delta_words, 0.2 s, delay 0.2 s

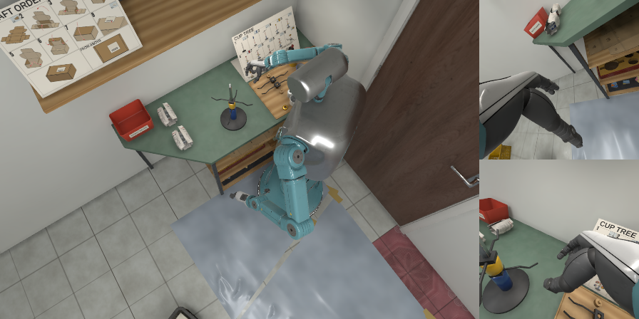R 12 1558 1082, -36 87 -34, -64 4 77, 32, tips 15 14 124, 15 79 125, 6 43 74. L -40 1785 449, 0 100 0, 89 0 -46, 96, tips 15 12 123, 21 -106 124, 4 -106 125. Base. Camera 2586, -3 93 36, 100 3 0

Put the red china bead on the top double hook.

R right 68 down 32 away 41 cw 18 tipright 1 open 1t500500500i500500500m499500500 Li500500500m500500500 B500500500
